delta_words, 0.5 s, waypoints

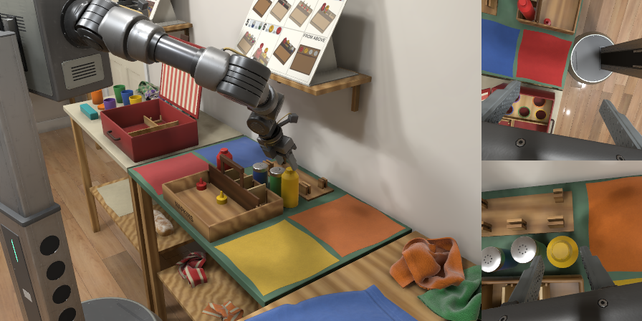R 124 684 1373, 37 87 33, 68 -1 -74, 50. L -357 367 1617, 9 98 -15, -84 0 -54, 110. Base. Camera 842, -1 44 90, 100 3 0

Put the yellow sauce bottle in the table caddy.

R right 1 down 4 away 3 L right 0 tipaway 0
